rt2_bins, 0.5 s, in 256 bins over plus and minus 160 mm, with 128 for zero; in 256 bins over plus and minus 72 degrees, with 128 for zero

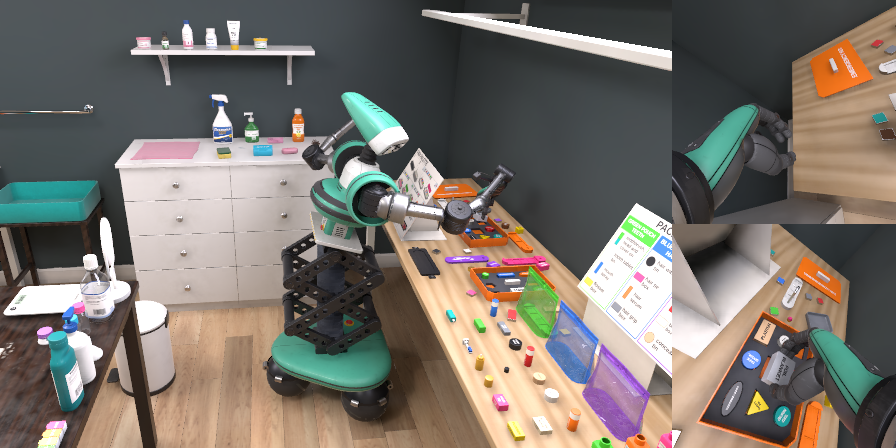R 582 -21 96, -13 -13 -98, 0 99 -13, 47, tips 15 16 125, 24 79 125, 6 79 126, -10 43 56, -22 42 50. L 299 564 206, 1 0 -100, -92 -39 -1, 22, tips 15 -29 125, 24 -65 126, 7 -66 125, -10 -40 66, -21 -39 59. Base. Camera -271 -1919 953, 12 90 -42, 99 -13 2

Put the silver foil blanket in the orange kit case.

0 131 137 109 129 129 133 169 128 128 128 128 128 128 128 128 128 128 128 128 128 128 128 128 128 128 128 128 128 196 128 128 128 128 128 128 128 128 128 128 128 128 128 128 128 128 128 128
